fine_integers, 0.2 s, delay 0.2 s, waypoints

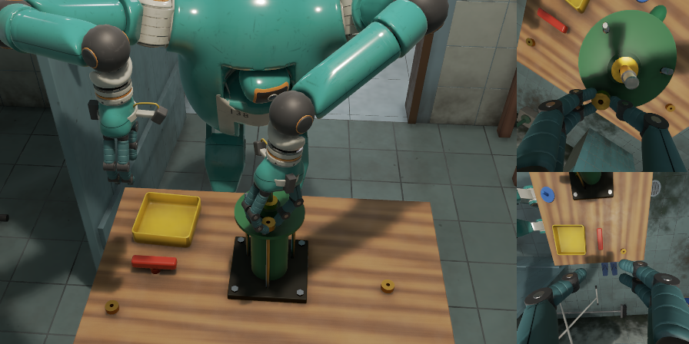R 502 -240 304, 1 0 -100, 99 -11 1, 46, tips 0 -32 146, 12 31 147, -12 31 147. L 555 10 207, 6 -14 -99, -40 90 -16, 14, tips 0 16 144, 12 -16 146, -12 -15 145. Base. Camera 1347 -27 1049, -74 1 -67, 3 100 -1
50223,-23969,30448,23378,20885,18,4596,0,-3212,14575,1152,3065,14654,-1152,3124,14683,55498,1004,20690,-6496,30309,-2391,1439,0,1575,14405,1152,-1623,14561,-1151,-1524,14541,0,0,0

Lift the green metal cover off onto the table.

50239,-23941,30363,23377,20885,13,4615,0,-3207,14581,1152,3173,14642,-1152,3140,14689,55512,1021,22046,-6682,30271,-2376,53,0,-1205,12904,1151,596,13554,-1151,486,13631,6,-19,-1
